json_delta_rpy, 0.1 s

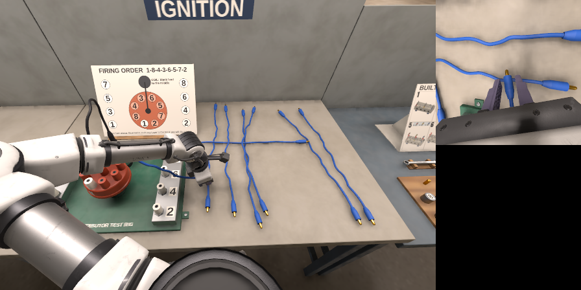R 650 26 29, 19 -17 -97, -95 -29 -14, 28. Base. Head -2 47. Camera 250 -2 633, 68 -2 -73, -3 -100 0

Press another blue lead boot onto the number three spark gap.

{"arm": {"grip": 0.00}}
